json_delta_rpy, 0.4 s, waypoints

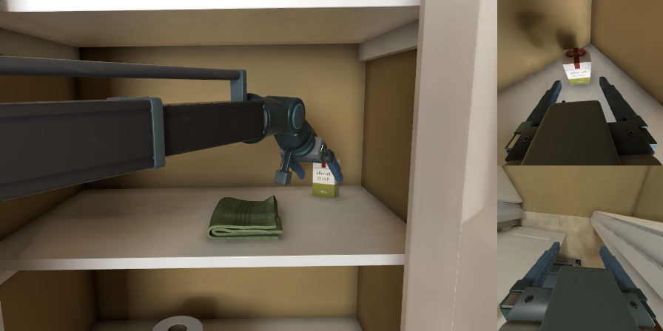R 793 -169 784, 0 0 -100, 0 -100 0, 80. L 588 999 878, 41 69 -60, 86 -51 0, 76. Camera 432 131 1065, 0 98 -18, 100 0 -1

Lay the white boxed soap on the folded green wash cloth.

{"right": {"position": {"x": 0.0, "y": -0.2, "z": 0.2}, "rotation": {"roll": 0.1, "pitch": -0.1, "yaw": 0.0}}, "left": {"position": {"x": 15.7, "y": 35.1, "z": -1.7}, "rotation": {"roll": -0.5, "pitch": -0.1, "yaw": 0.0}, "grip": 0.92}}
